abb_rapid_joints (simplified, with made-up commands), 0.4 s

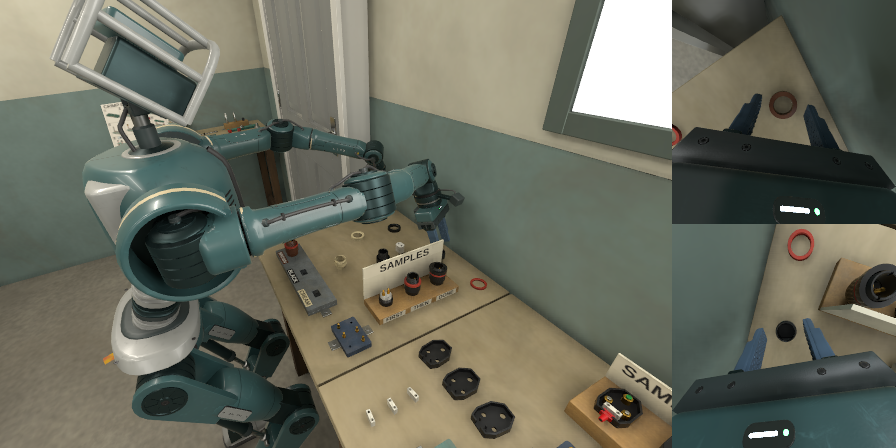R joints 91 4 -114 43 -92 78 -78, 642 -132 63, 18 -30 -94, -87 -50 -1, 52. L joints 89 17 -109 50 -93 72 -99, 648 210 39, 18 18 -97, 72 -69 0, 60. Torso joints 334. Base. Camera 103 -684 598, 33 79 -53, 90 -43 -8
T_ROB_R: MoveAbsJ [91.4,3.7,-113.5,43.4,-92.0,78.3,-78.1], v10, fine, tool0;
T_ROB_R: g_MoveTo 51.8;
T_ROB_L: MoveAbsJ [88.7,17.5,-108.7,49.5,-93.1,71.7,-99.0], v10, fine, tool0;
T_ROB_L: g_MoveTo 59.6;
Set_torso [333.9];
Set_base [0.0,0.0,0.0];

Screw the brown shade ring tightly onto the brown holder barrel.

T_ROB_L: MoveAbsJ [88.3,16.9,-108.7,48.3,-93.2,71.4,-99.2], v20, fine, tool0;
Set_base [-0.2,0.0,0.0];
